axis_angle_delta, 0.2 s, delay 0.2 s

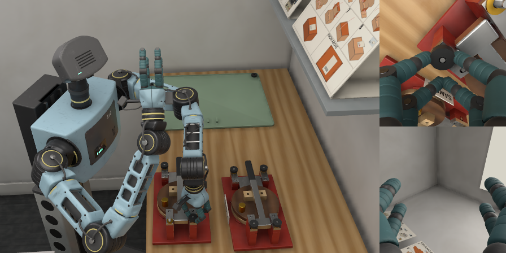R 350 -69 680, -25 60 76, 29 -70 66, 99, tips 19 -58 131, 19 58 131, -19 58 131, -19 -58 131. L 478 -71 120, 3 8 -100, -91 41 0, 21, tips 20 18 130, 19 -19 130, -19 -4 131, -19 6 130. Base. Camera 806 -1008 1282, -27 73 -63, 94 35 0

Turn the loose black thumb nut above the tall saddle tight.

right position: 0.0 0.0 0.0; gripper: 10.0; thumb: 0.0 0.0 0.0; middle: 0.0 -0.1 0.0
left position: 0.3 -0.2 0.0; rotation: -0.02 0.00 -1.00 11.9; gripper: 0.6; thumb: -0.1 -2.1 -0.9; index: 0.0 3.2 -1.7; middle: 0.0 3.1 -2.3; ring: 0.0 -3.0 -2.1
base: 0.0 0.0 0.0
